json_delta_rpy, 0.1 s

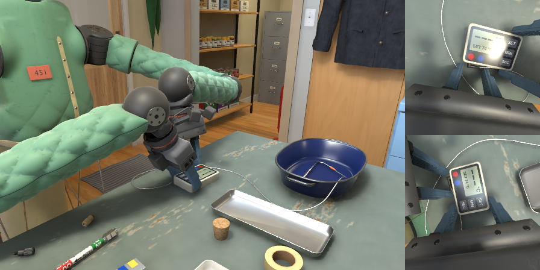R 712 -71 824, 11 46 -88, 97 -23 0, 65. L 677 2 817, 23 -6 -97, -23 -97 0, 40. Camera 1071 -594 1166, -48 80 -35, 86 52 1

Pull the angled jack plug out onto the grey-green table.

{"right": {"rotation": {"roll": -0.1, "pitch": -0.2, "yaw": -0.1}, "grip": 0.49}}
